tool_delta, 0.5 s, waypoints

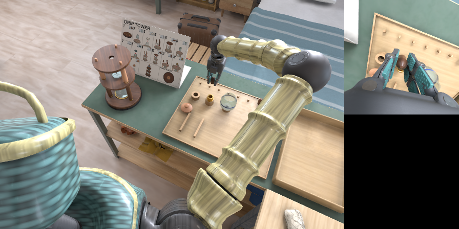R 197 932 826, 0 100 0, 91 1 -41, 23. Camera 1065, -2 84 55, 100 2 0

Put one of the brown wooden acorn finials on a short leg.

R432362380499499479477
